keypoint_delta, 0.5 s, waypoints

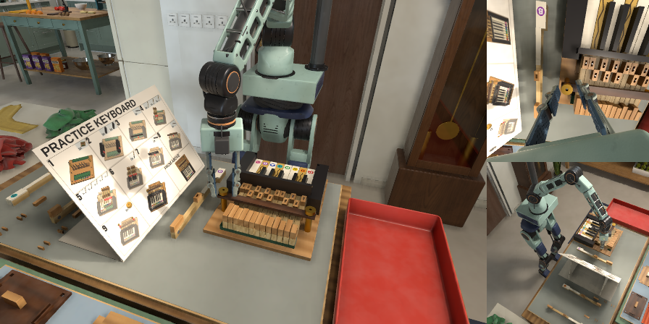R -48 479 634, 0 100 -1, 100 0 5, 40. Base. Camera 579, 0 54 84, 100 0 0

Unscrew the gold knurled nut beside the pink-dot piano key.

R499503499529499504474499502 B500500500
